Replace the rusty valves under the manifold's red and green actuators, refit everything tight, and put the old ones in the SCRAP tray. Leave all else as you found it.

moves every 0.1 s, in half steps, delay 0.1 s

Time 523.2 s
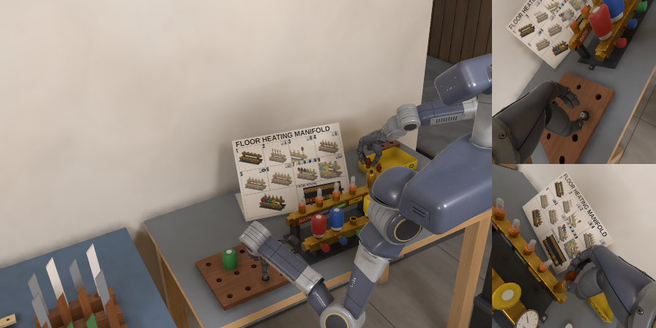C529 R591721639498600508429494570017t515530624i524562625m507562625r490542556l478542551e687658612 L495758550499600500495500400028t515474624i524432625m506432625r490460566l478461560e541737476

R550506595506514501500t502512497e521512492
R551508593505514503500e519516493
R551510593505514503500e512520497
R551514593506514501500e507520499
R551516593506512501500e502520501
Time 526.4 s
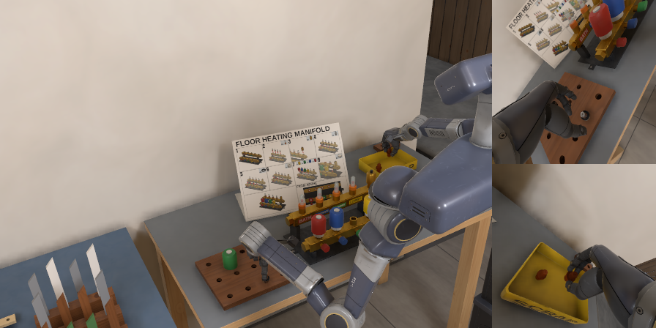C529 R628755709500597523462479590017t515530624i524562626m506562625r490543556l478542551e681685613 L494758550499600500495500400057t515501626i519402626m505456593r490460566l478461560e541737476

Lm501501485
Lm500501494
Lm500500497
R501502498 L501500498t501497501i500503501
R499518497 L501506498t501488501i500511501
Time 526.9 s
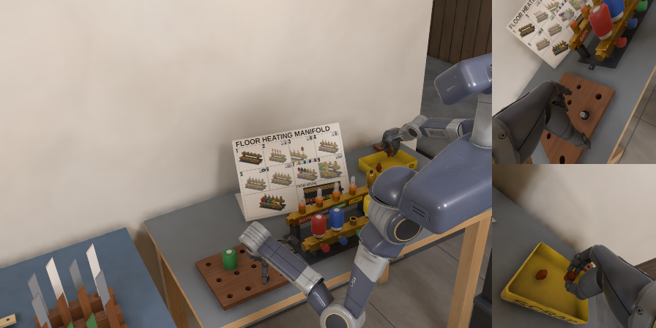C529 R628755709500597523462479590017t516530624i524562626m506562625r490543556l478542551e681685613 L494759550499600500495500400071t515512623i515395624m506457576r490460566l478461560e541737476

R499536497 L500514500t500485501i500511501
R499548497 L498518499t500488500i500513500
R501552498502500501500 L501518498t500490500i500513500
R501546498 L501516498t500487500i500513500
R501534498 L501516498499502497500t500487500i500513500
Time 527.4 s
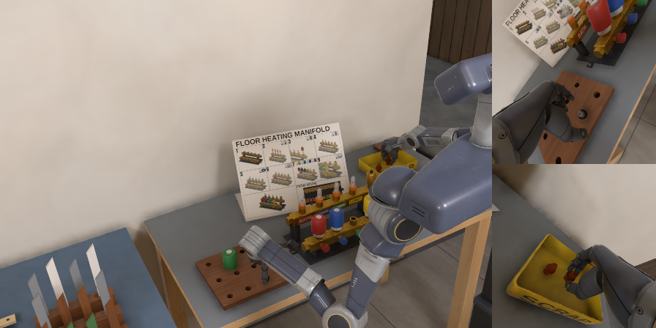C529 R627766709500597523461478590017t516530624i524562626m506562625r490543556l478542551e677692612 L494763550499600500495500400042t515493625i515415625m506457575r490460566l478461560e543738476

R500516496 L501516498t500489500i500512500
R502504496 L499514497500500500500t500491500i500512500
L501508498t500491500i500510500
Rt500508498m501498499 L501502498t500492500i500505500
Lt500496500i500503500
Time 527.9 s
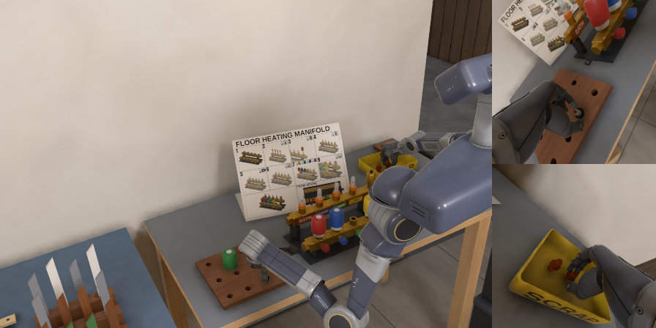C529 R628770709500597524462478590017t516530624i524562626m506562625r490543556l478542551e674696611 L494766550500600500495500400017t515476625i515433625m506457575r490460566l478461560e544738476

Li500502500
Rt501506499i499495499m500499500 Lt500497500i500503500
Rt500502500i500498500 Lt500495500i500505500
Rt500499500i500501500m500501500 Lt500494500i500505500
Rt500498500i500502500m500502500 Lt499494500i500505500
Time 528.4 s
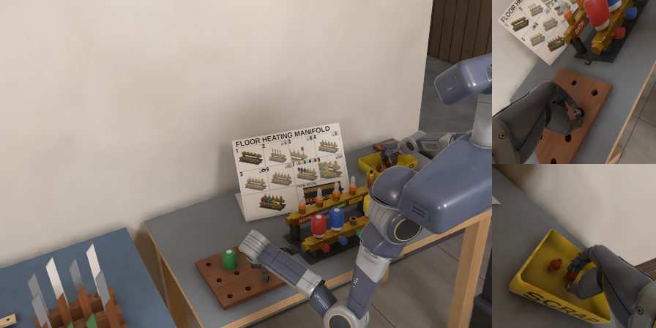C529 R628770709500597524462478590019t515529624i524563626m507562625r490543556l478542551e674695611 L494766550500600500495500400008t515470625i516438626m506457575r490460566l478461560e544738476

Rt500497500i500503500m500504500 Lt500494500i501505500
Rt501496500i500504500m500504500 Lt500494500
Rt500491500i500510499m500510500r500500503l500498504 Lt500496499i500504499m500500499
Rt500494500r500499504l500499503 Lt501492497i501508497m500500497r500500497l501500498
Rt500496500r500498507l501498506 Lt501491496i501510496
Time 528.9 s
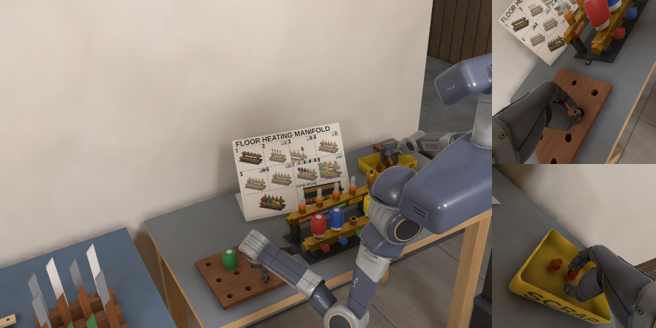C529 R628770709500597524462478590034t515521624i524571626m507571625r490542558l478540553e674695611 L494766550500600500495500400003t515466625i516440626m506457574r490460566l478461559e544738476

Rr500499504l501499504 Lt501489497i502511497m500500497r500500497l501500497
R500494496r500501503l501499504 Lt501489497m500500497r500500497
R499476497r500500502e506482505 Lm500500497r500500497l500500498
R502458496r500500502l500500502e516470508 Lm500500497r500500497l500500498
R503452490498496499500e524470505
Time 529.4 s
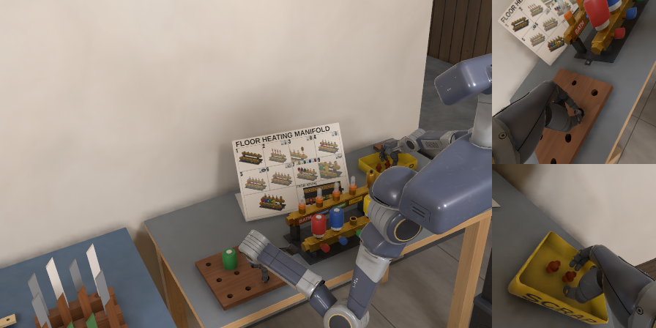C529 R627767710500597524462478590040t515519624i524575625m507574625r490541564l479539559e675694612 L494766550500600500495500400002t515465625i516442626m506456569r490460561l479460555e544738476

R501458480496492498500r500499501 Lm500500497r500500497l500499498
R503470457494486499500r500499501
R507480435492480498500r500499501 Lm500500497r500499498l500499498
R509484416490476497500e571480476
R509488402488472497500e571478472 Lm500499497r499499499l500499498
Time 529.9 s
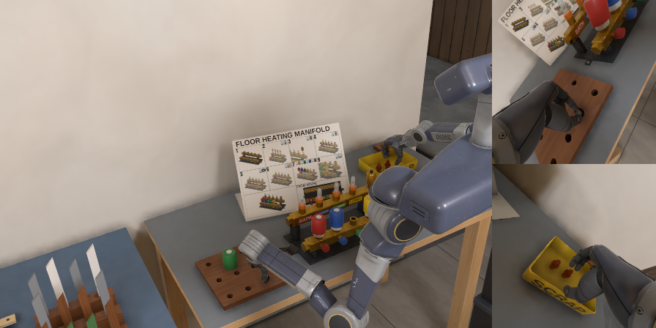C529 R629759699499598519451483585040t515519624i524575625m507574625r490540566l479539560e687687610 L494766550500600500495500400002t515465625i516442626m506456565r491459558l479459553e544738476

R508494395488470497500e567488467
R507498397488470497500e558494468 Lr499499499
R507502397486470498500e551494467
R509502398486470498500
R509506402487470496500 Lr500499499
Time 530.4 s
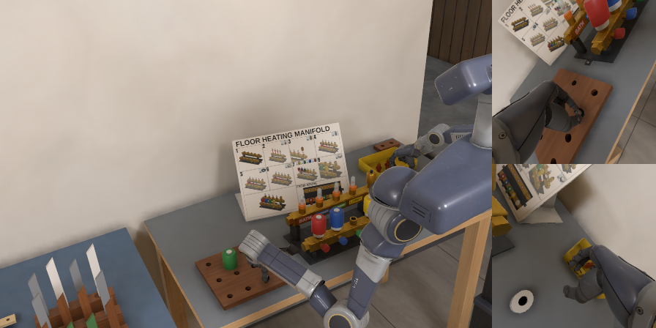C529 R631758671498600508429493570040t515519624i524575625m507574625r490540566l479539560e705683602 L494766550500600500495500400003t515465625i516442626m506455563r490458557l478458551e544738476

R507510410488472497500
R504516431490478497500e518508482
R502520454494486499500
R500516478496492500500
R500506491
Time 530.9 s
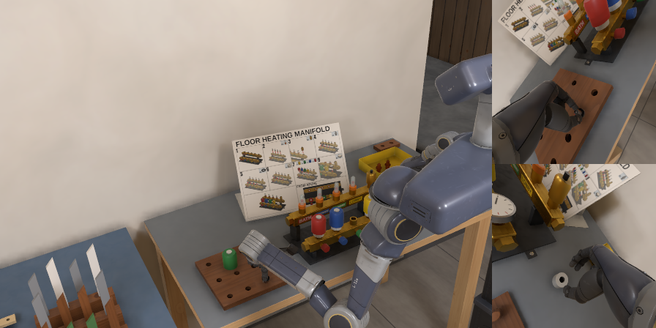C529 R632762653500600500417500555040t515519624i524575625m507574625r490540566l479539560e712685595 L494766550500600500495500400003t515465625i516442626m506455563r490457556l478458551e544738476

hold
hold
R500512500 L502476496e486494493
R502528501 L503448499502500501500
R503538499 L506424501504500500500
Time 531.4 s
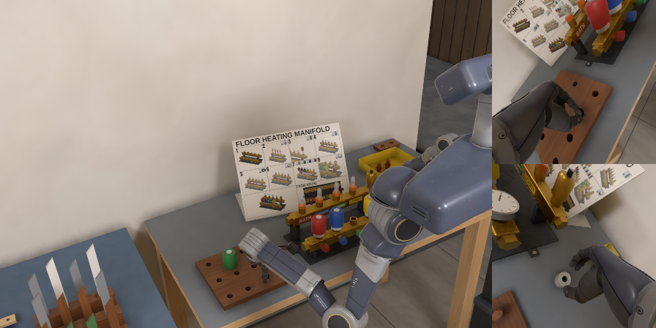C529 R632764653500600500416500554040t515519624i524575625m507574625r490540566l479539560e712687594 L494763550500600500495500400003t515465625i516442626m506455563r490457556l478458551e543738476

R501538498 L514408507505500498500
R501532498501502498500 L528402516507500499500
R501522498 L542406524506500501500
R501512498e497502501 L554418530507500499500t502489497
Re499496502 L564428537507500499500
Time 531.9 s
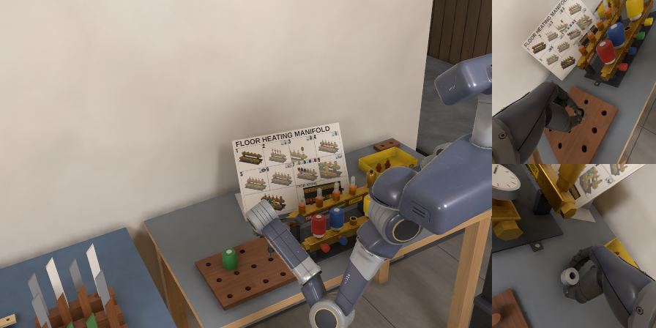C529 R632773653501600500417501555040t515519624i524575625m507574625r490540566l479539560e710692594 L502738555500600505495505400003t515465625i516442626m506455563r490457556l478458551e535734476

L572440543507500499500e474486521
L579450549507502499500
L582458550507500499500
L584466551507500499500
L586474552507500499500
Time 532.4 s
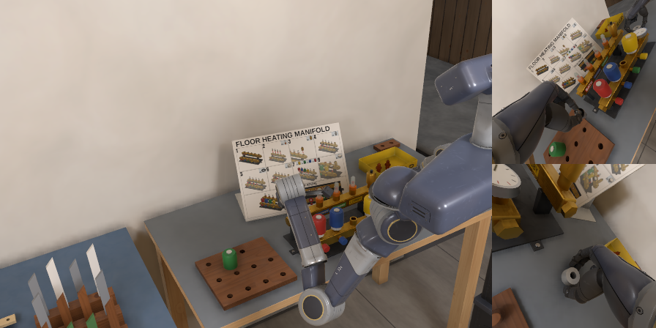C529 R632773653501600500417501555040t515519624i524575625m507574625r490540566l479539560e710692595 L522724568500599512495512401002t516465625i516441626m506455563r490457556l478458551e529731483

L588478553507500499500
L590482554507500499500e491490547
L590488554507500499500e494488550
L587492555509500500500
L587494555509500500500
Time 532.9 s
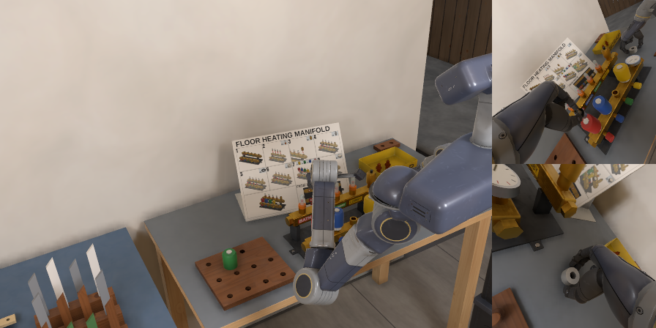C529 R632773653501600500417501555040t515519624i524575625m507574625r490540566l479539560e710692595 L549720585501598518495518402002t516465625i516441626m506455563r490457556l478458551e527729499

L586500552507500499500
L581512548507500499500
L568538539506500501500
L552562529506500501500e535528488
L532582517507500499500e542538458
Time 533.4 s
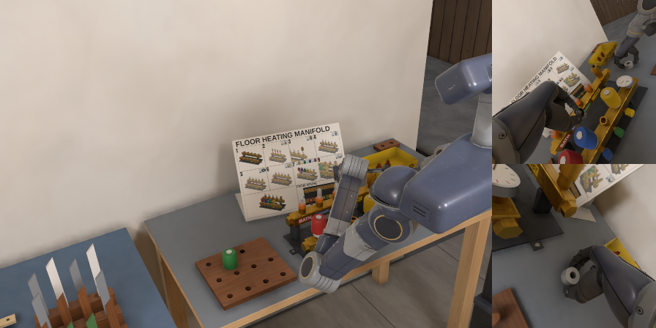C529 R632773653501600500417501555040t515519624i524575625m507574625r490540566l479539560e710692595 L568725598501597523495523403002t516465625i516441626m506455563r490457556l478458551e532729509

L514588507
L503578499504500500500
L499558497
L499530497
hold
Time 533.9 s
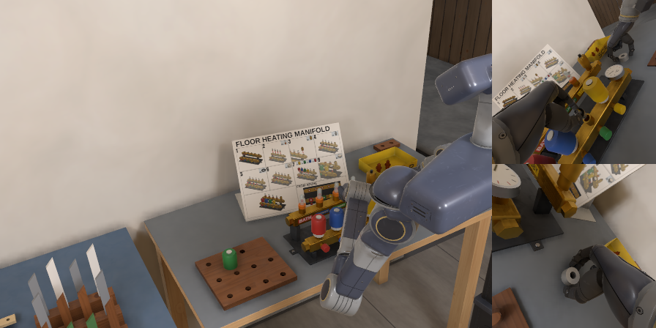C529 R632773653501600500417501555040t515519624i524575625m507574625r490540566l479539560e710692595 L571745600501597526495526404002t516465625i516441626m506455563r490457556l478458551e544738497

hold
hold
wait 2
L498498495
hold
hold
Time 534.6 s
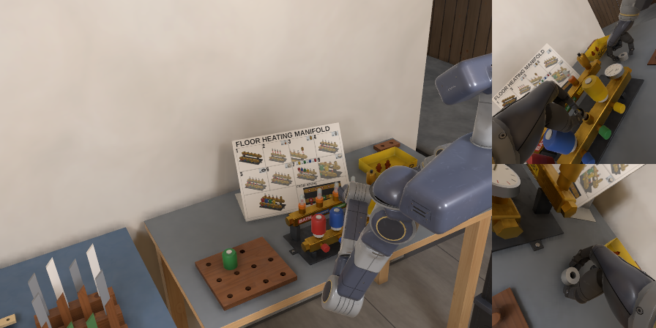C529 R632773653501600500417501555040t515519624i524575625m507574625r490540566l479539560e710692595 L571745599501597526495526404002t516465625i516441626m506455563r490457556l478458551e544739496

hold
L498502499
L500506500
L500508500498500499500
L498508499
L497504496
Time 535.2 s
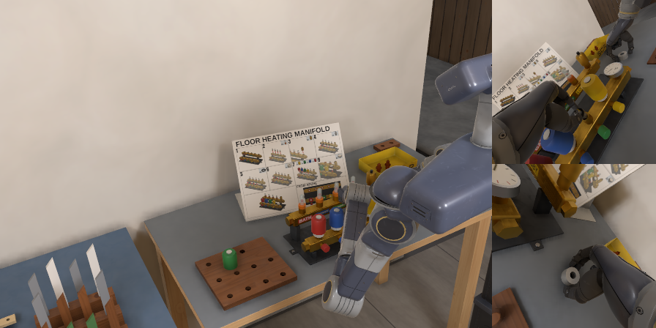C529 R632773653501600500417501555040t515519624i524575625m507574625r490540566l479539560e710692595 L571746600501597525495525403002t516465625i516441626m506455563r490457556l478458551e545739496

L499502493498502499500
L499500497489502499500
L498500504479500501500
L500500509475500501500
L501500512473500500500
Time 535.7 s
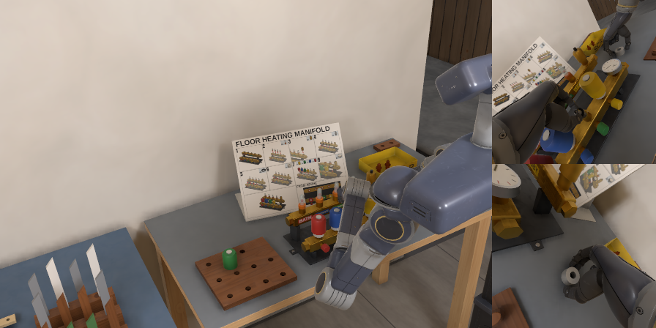C529 R632773653501600500417501555040t515519624i524575625m507574625r490540566l479539560e710692595 L571747600501599515494515401002t516465625i516441626m506455563r490457556l478458551e541736501

L500502509478500500500
L501504507484500501500
L499506502
L501508498
L499510497
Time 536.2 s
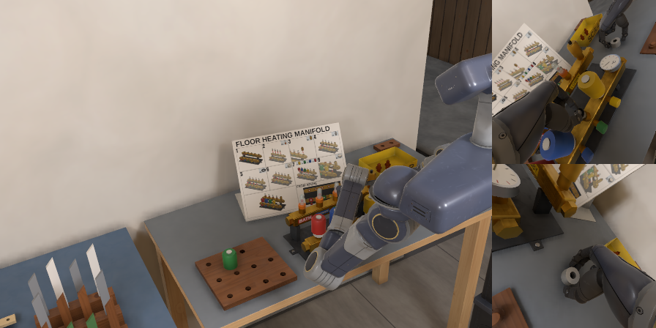C529 R632773653501600500417501555040t515519624i524575625m507574625r490540566l479539560e710692595 L571749602500600500494500400002t516465625i516441626m506455563r490457556l478458551e535730513

L499508497
L499506497500500500500
L499504497
hold
hold
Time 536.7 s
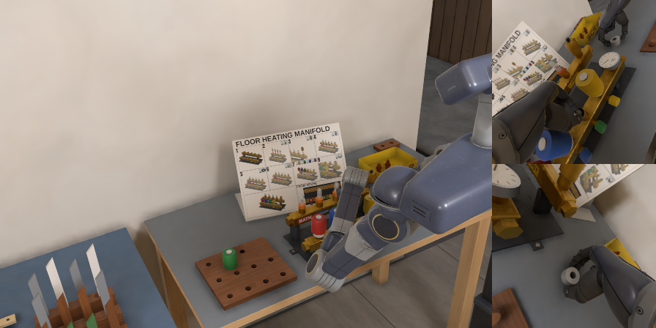C529 R632773653501600500417501555040t515519624i524575625m507574625r490540566l479539560e710692595 L571751602500600500494500400002t516465625i516442626m506455563r490457556l478458551e536731512

Rt500505500i499495500m500495500 Lt501494498i501507497
Lt500498500i500502500
Rt500505500i500495500m500495500 Lt500501500i500499500
Rt500504500i500495500m500494500 Lt500502500i500497500
Rt500499500i500501500m500494500 Lt500503500i500496500
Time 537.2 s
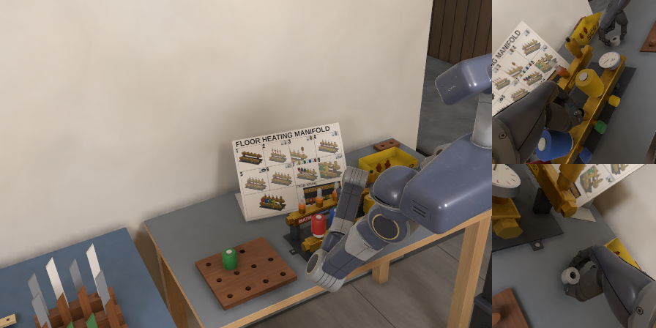C529 R632773653501600500417501555031t515523625i524570625m507569626r490540566l479539560e710692595 L571751602500600500494500400005t516467625i516441626m506455563r490457556l478458551e536731512

Rt500506499i499498500m499497499 Lt500504500i499494500m500500501r500500501l500500501
Rt501517496i499494498m499494497r500500498l500500498 Lt500505499i499494499m500501505r500500503l500501504
Rt501520495i499492498r500500497l501500497 Li499496499m500501504r500501503l500501503
Rt501516496m500493497r500500497 Lm500501507r500502506l501502505
Rt501517495i499492498m500492496r500500497l501501497 Ll500500503
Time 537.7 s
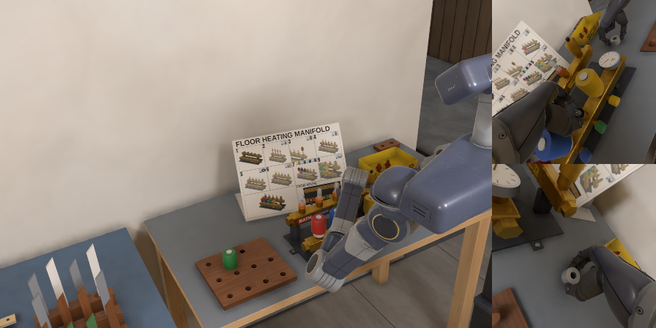C529 R632773653501600500417501555028t515525624i523569625m506568625r490540563l479539557e710692595 L571751602500600500494500400014t516473624i515433625m506457568r490459560l478460555e536731512

R499494497m500491496r500500497 L499492497t499500500m500499504r500500504l500500503
R499484497t501518495m500491497r500500497l500500498 L499472497i500501500m500500502r500500502
R499466497i499491498r500500497l500500498 L499448497m500500502r500500502l501500501e481476526
R496442494t501519495l500500498 L494430495m500500502r500500502l501500501e476468533
R493422488m500490497r500501498l500501498 L480424491r500500502e474468527
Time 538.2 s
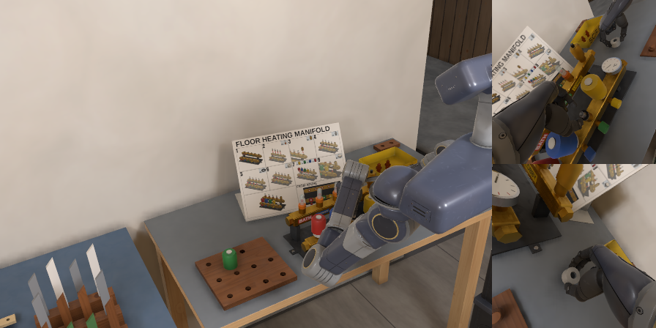C529 R632766653501600500417501555028t515526624i524569625m506568625r490540559l479540554e712687595 L570741602500600500494500400014t515473624i515433625m507457573r490459565l478460558e533727516

R481408480r500501498l500501498 L457436484m500500501l500501501
R470402470t502520494i499490497m499490496e505438509 L433454477
R457408460500498500500t502522493i499489497m499489495r499501499l500501499e499440511 L414474470
R445418452t502524492m499488495l500501499e490442515 L403488467
R438430444r499502499e479450521 L400498468
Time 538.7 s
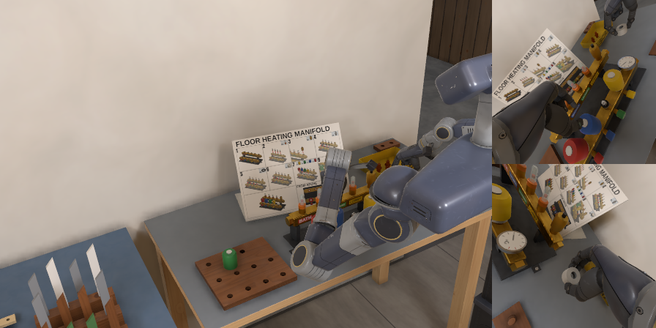C529 R625744646500600500416500555027t515526624i524568625m506568625r490541557l478541551e713674596 L554730597500600500494500400014t515473624i515434625m507457574r490460566l478461559e527723514

R431440440t502523493e473460525 L400500468
R427454434e461466530 L402502469
R424462432e450472536 L402502469
R423470430e444482538 L402504469
R421476429e435490540 L403506467
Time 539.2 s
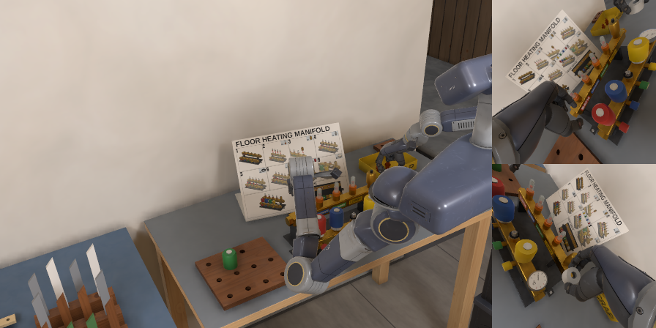C529 R605730630501600500416500554027t515526624i524568625m505568625r490543556l478542551e705663603 L527731589501600500494500400014t515473624i515434625m507457574r490460566l478461559e522724501

R419484428e425500542 L403506467
R419488428e417504540 L402506469
R420494426e409506537 L402508469
R423502430501500503500e404508529 L405512468
R432518439 L405516468
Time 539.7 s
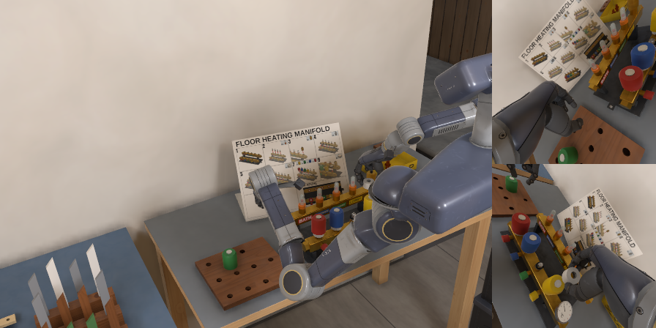C529 R583727611500600500416500554027t515526624i524568625m505568625r490543556l478542551e684662614 L500733581501600500494500400014t515473624i515434625m507457574r490460566l478461559e518722493

R447540453 L405520468499498502500
R466566468 L408524469
R483580481e462550502 L412530471
R495572491e480540499 L422540474502500501500
R501550498e490532497 L435546478
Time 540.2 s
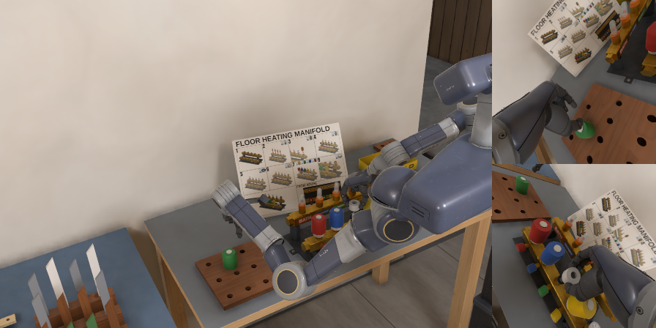C529 R572743601500600500416500554027t515526624i524568625m505568625r490543556l478542551e666672617 L474741573501600500495500400014t515473624i515434625m507457574r490460566l478461559e514717491

R503524499e496518498 L459548485
R504506497e498506499 L481540493
Re501506498 L496520498
Ri498489497m501488496 L503504499
hold
